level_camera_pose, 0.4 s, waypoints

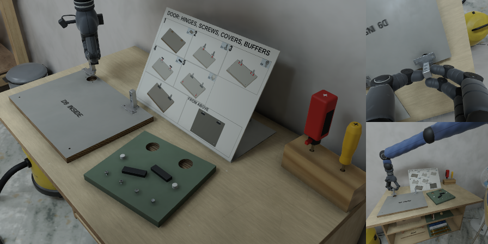R -305 578 1150, 0 100 1, -28 -1 96, 5, tips 0 -16 158, 15 16 161, -15 7 158. Base. Camera 662, -1 59 81, 100 1 0
R424644538500600501472499596005t500500500i500500500m500500500 B500500500

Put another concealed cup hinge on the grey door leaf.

R424646538500600501472499596000t500505497i500493497
